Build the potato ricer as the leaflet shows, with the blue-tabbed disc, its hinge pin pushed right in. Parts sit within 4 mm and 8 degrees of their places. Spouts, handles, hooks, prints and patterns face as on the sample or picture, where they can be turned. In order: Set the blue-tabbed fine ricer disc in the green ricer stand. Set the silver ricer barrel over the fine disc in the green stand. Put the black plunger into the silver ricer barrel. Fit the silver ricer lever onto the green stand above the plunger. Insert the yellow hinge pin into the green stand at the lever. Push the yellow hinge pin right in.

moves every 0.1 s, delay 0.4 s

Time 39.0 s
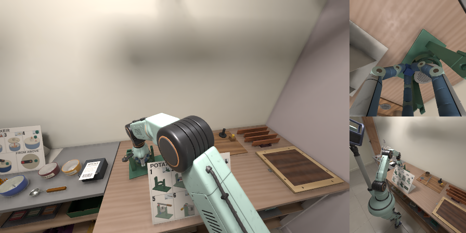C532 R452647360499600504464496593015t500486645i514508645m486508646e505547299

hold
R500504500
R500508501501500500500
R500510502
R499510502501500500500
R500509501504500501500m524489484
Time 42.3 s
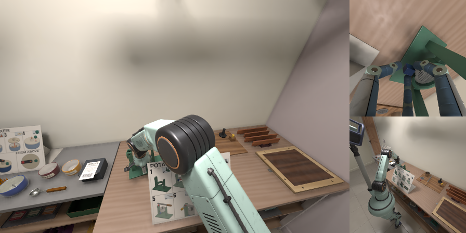C532 R452657360494598519466480592032t500476646i520512646m480512646e505545297

R526462522506513507500
R534472529507514508500
R537481532508514509500
R539488533509514509500
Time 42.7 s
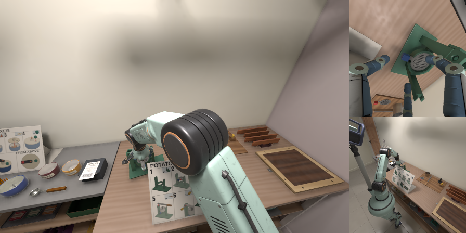C532 R453641361493597522470477593091t500446647i546527646m454526647e510538292

R540492534509513509500
R540496534509513508500
R541498535508513507500
R541501535507513507500
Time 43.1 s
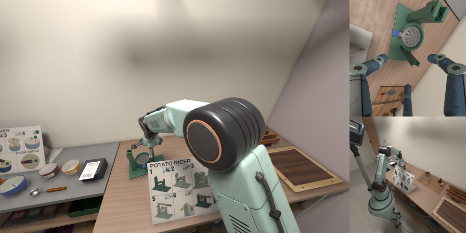C532 R466628373486593534493465594096t500444647i549528646m452528646e521531290

R541503536506514507500
R540504536504514506500
R541506536503513506500
R540508535502513505500
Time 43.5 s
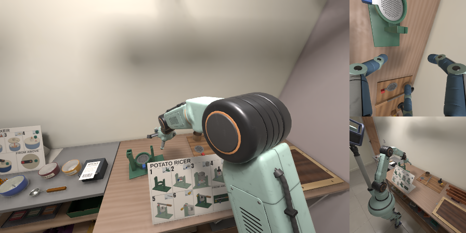C532 R483625389482586548516455588096t500444647i549528646m452528646e529529291

R540509535500513505500
R540510535498513505500
R540512536497513504500
R539513535496513504500
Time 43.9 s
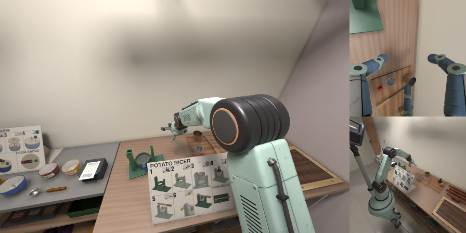C532 R501627405484581556538452579096t500444647i549528646m452528646e534533298

R539515535495514505500
R539517534495514504500
R538520534494514504500
R536523533495514504500
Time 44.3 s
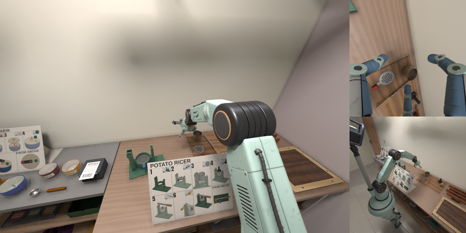C532 R518631420489582556556458571096t500444647i549528646m452528646e539541309

R534527532496514505500
R527530525497512504500
R519533518498511503500
R510526510500507502500
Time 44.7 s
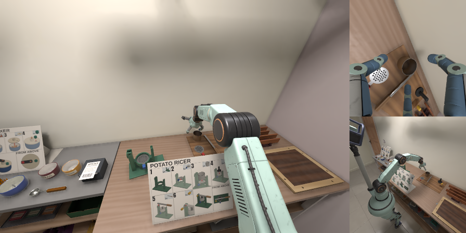C532 R535639435495586550572468561096t500444647i549528646m452528646e545557322

R503516503
R500506500
R499504500
hold
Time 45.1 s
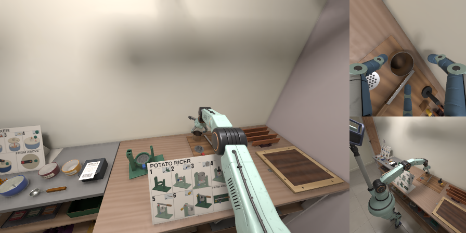C532 R547652446499589545585477548096t500444647i549528646m452528646e549580332

hold
hold
R500510501
R499520503
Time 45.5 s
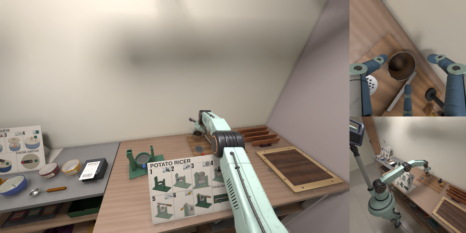C532 R548657447499589546586477546096t500444647i549528646m452528646e550583333

R499525502
R500523501
R500518500
R500512500
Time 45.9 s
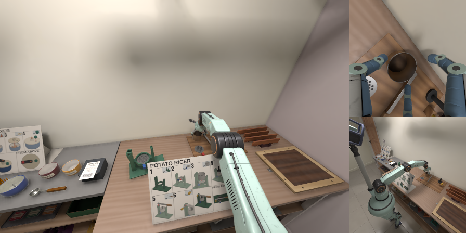C532 R548660448499589546586477546096t500444647i549528646m452528646e550584334

R500507500
hold
hold
hold
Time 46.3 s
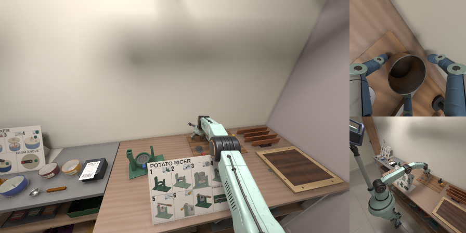C532 R547669448499589546586477546096t500444647i549528646m452528646e550591335

R500501500t500506500i495497500m505497500
hold
Ri495497500m505497500
Rt500504500i495497500m505497500
Rt500504500i495497500m505497500
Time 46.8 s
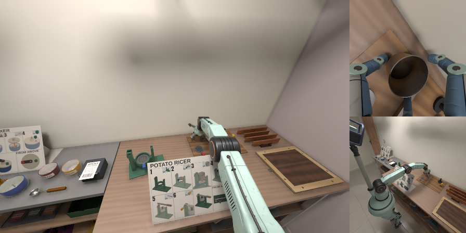C532 R547670448499589546586477546096t500444647i549528646m452528646e550592335

Rt500504500
Rt500499500i496498500m500500501
Ri496498500
Ri496497500
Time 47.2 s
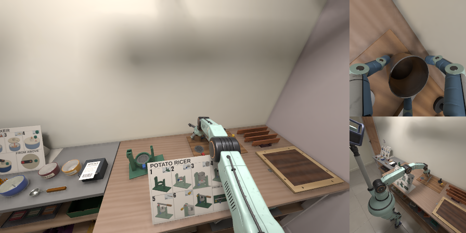C532 R547670448499589546586477546083t500450647i542524646m458524646e550592335

Rt500506500i495497500m507496499
Rt500512498i489493498m514492497
Rt500516498i483490496m519489496
hold
Rt500514498
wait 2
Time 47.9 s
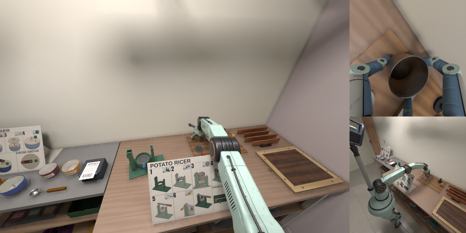C532 R547670448499589546586477546077t500452647i537521646m459524647e550592335

R499485499
R495471497500499500500
R486461490501497500500
R476461482501495500500
R469462478501494500500
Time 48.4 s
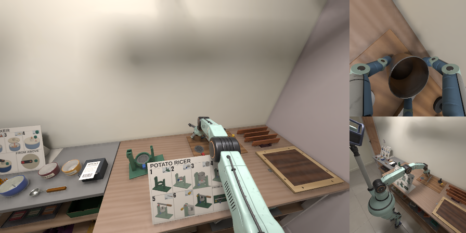C532 R547670448499589546586477546075t500452647i536521646m460524647e550592335

R466467476501494500500
R463471474501495500500
R463473473500495500500
R462474473500494500500
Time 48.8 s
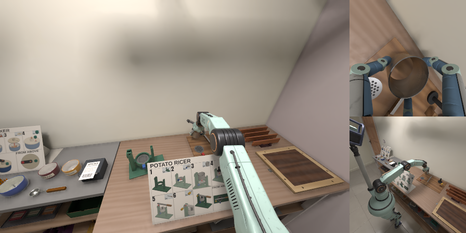C532 R541656444497588547584476549075t500452647i536521646m460524647e547576331

R461476473501494500500
R460477473501495500500
R461478472500495501500
R461479472500494501500i484492496m517488496
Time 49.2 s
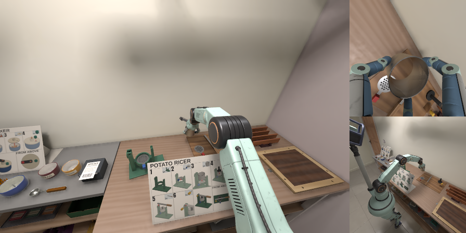C532 R526643433493587548579475556075t500452647i536521646m460524647e541557322

R461480473501494500500
R460482472501495500500
R458482471500495500500
R458483471500494500500
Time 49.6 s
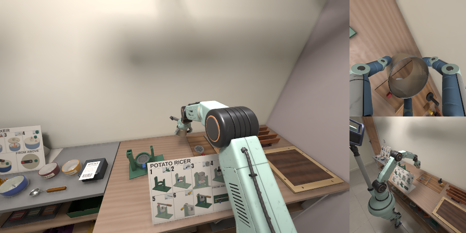C532 R509633420489586549574474562075t500452647i536521646m460524647e535545312

R459484471501494500500
R459486471501495501500
R458487471501495501500
R457489470500494500500
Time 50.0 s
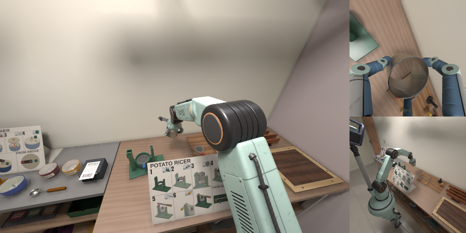C532 R491624408485586549569473567075t500452647i536521646m460523647e530537302

R457491470500494500500
R457494470501494500500
R459499471501495500500i486491496
R464508474501495501500
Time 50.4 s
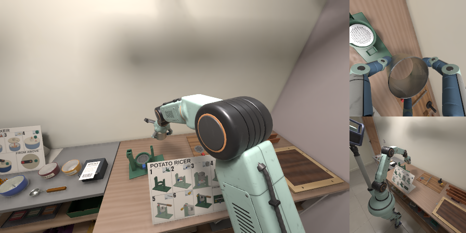C532 R473618395481585550564472572075t500452647i535521646m460523647e525532294

R471516479500495501500
R483516488500497500500
R494512496
R500507499500499501500
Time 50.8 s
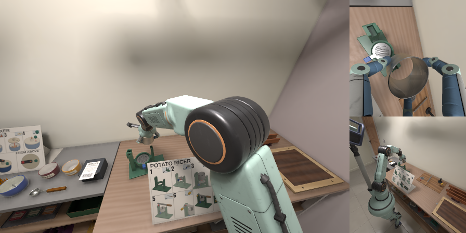C532 R454616381477584549557471577075t500452647i536521646m460523647e519531288

R501504500
hold
hold
hold
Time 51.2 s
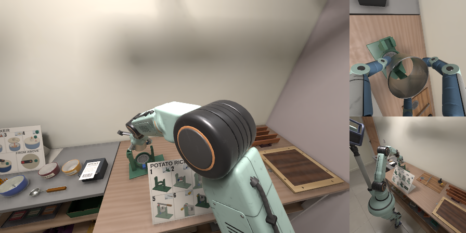C532 R446622375475584549554471579075t500452647i536521646m460523647e515532287

R499508501501505500500
R499519503501509501500
R499529503501508501500
R500533501501505500500
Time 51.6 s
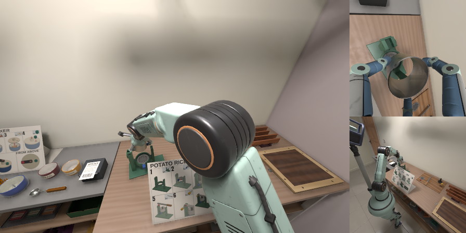C532 R446623375473583548553471579075t500452647i536521646m460523647e516532288

R500534500
R500533499
R500525500
R500514500
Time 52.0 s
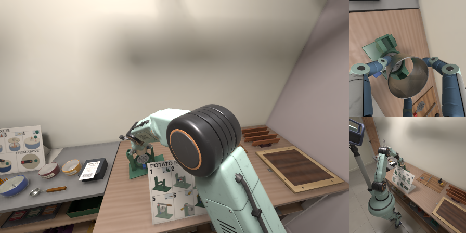C532 R446632377478583552561471573075t500452647i536521646m460523647e512535290

R500507499
R500503499
R500501500
hold
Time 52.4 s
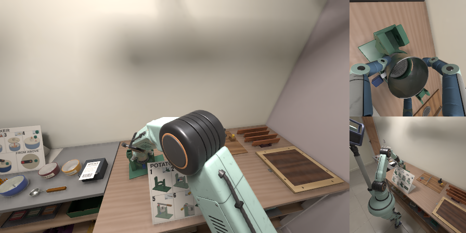C532 R446645377479582552562470572075t500452647i535521646m460523647e508541294

hold
hold
R501504500
R501508500499500500500
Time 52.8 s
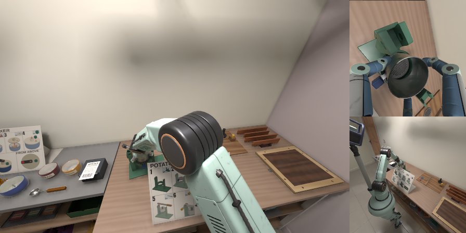C532 R446646377478582552562470572075t500452647i535521646m460523647e507542294

R501509499497500499500
R501507499496500498500i487491497m518490497
R500505502494500498500
R500505503492500497500
R499504503494500498500
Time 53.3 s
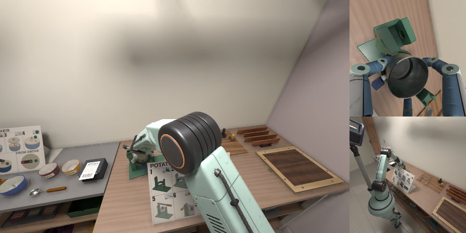C532 R446648377479583551562471573075t500452647i535521646m460523647e507542295

R499504502496500499500
R500503501498500499500
hold
R500503500500500499500i485491496m516488496
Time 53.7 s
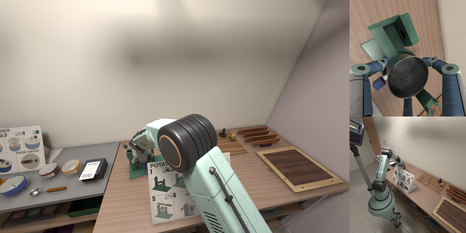C532 R446651377482588543561476575075t500452647i536521646m460524647e506545298

hold
hold
R500500500500500500500
hold
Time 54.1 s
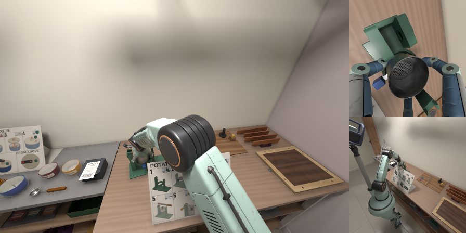C532 R446651377482590541561478576075t500453646i536521646m460524647e506546299

hold
hold
Rt500508499i491495498m510493498
Rt500501500i498499500m502499500
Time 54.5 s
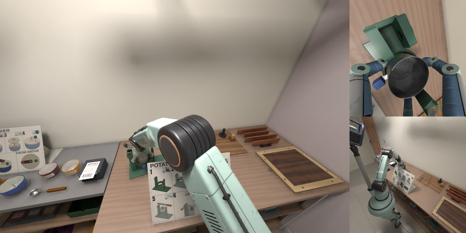C532 R446651377482590540561478576075t500453647i536521646m460524647e506546299

Rt500498500i501501500m499501500
Rt500496500i503502500m497502500
Rt500496500i503502500m497502500
Rm497501500
Rt500499500m497501500
Rt500501500m497501500
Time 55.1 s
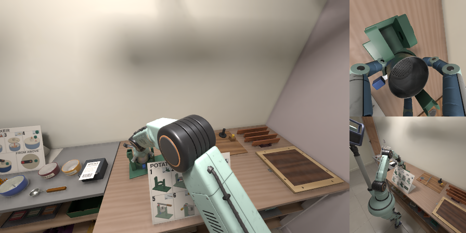C532 R446651377482590540561478576078t500451647i537522646m459525647e506546299

R500496500m496501500
R500485500
R500476500i504502500m499500500
R500474500m501499500
R500480500500500499500
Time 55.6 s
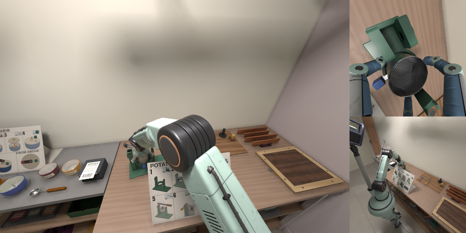C532 R446651377482590540561478576083t500448647i540523646m457526647e506546299

R499489500
hold
hold
hold
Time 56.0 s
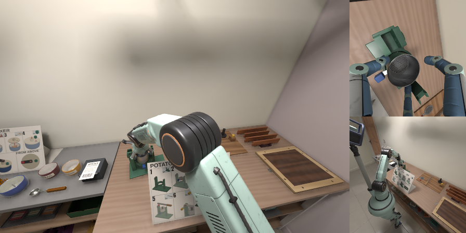C532 R446642377482590540561478576086t500449647i542525646m455527647e508543296

R500486501
R501472500
R505465494
R508467489
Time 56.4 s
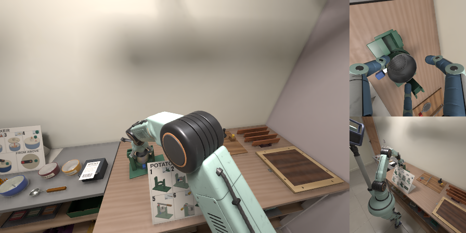C532 R446640377483590540561477576087t500449647i544525646m455526647e508542295

R508478489
R506490492
R504496495500500500500
hold
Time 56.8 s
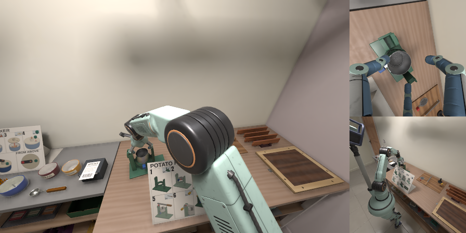C532 R447630376483590541561477576087t500449647i544525646m455526647e511538292

hold
hold
B500499500
B500496500
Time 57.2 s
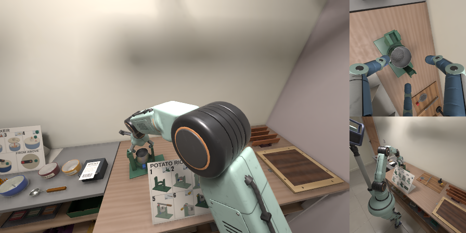C532 R450623372483590541561477576087t500449647i544525646m455526647e514533288

B500493500
B500489500
B500484500
R501500500 B500480500
B500477500
B500475500
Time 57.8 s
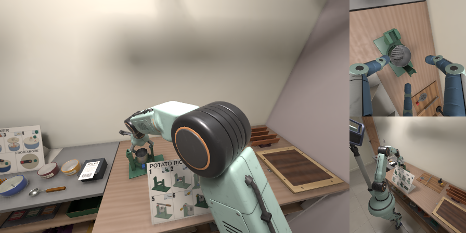C532 R450623372483590541561477576087t500449647i544525646m455526647e515533288

B500472499
B500469499
B500467500
B500465500
